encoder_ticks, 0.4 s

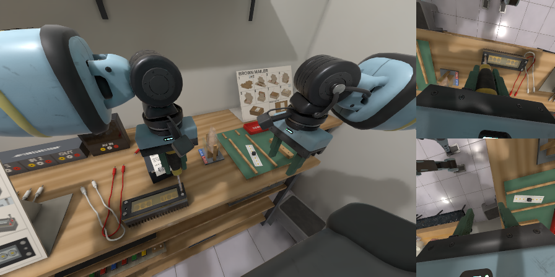R joints 133 71 -85 132 -72 101 -27, 354 -302 191, 0 0 -100, 100 -1 0, 55. L joints 139 8 -94 94 112 -87 82, 431 -36 202, 0 -1 -100, 5 100 -1, 29. Torso joints 406. Base. Head -21 39. Camera 194 -31 472, 72 -28 -63, -36 -93 0
3563,2856,1082,3550,1232,3201,1746,55,3631,2139,974,3117,3320,1057,2980,29,406,0,0,2048,1808,2494

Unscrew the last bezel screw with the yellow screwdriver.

3563,2857,1081,3550,1232,3201,1746,55,3574,2144,1036,3113,3273,1002,2363,0,406,0,0,2048,1808,2494
